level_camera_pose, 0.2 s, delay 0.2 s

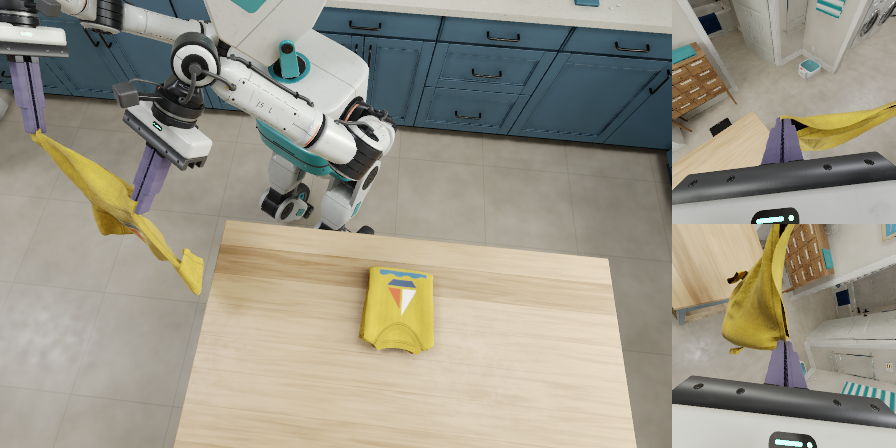R -539 631 466, -7 69 -72, -53 -64 -56, 3. L -322 631 310, -50 70 -51, -76 -7 64, 2. Base. Camera 1155, 0 92 40, 100 0 0
R365658367493569428447436444003 L419658328450570449424493564002 B500500500

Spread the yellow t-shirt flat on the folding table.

R365658366493569428447436444000 L420658328451570449423493564000 B511501631
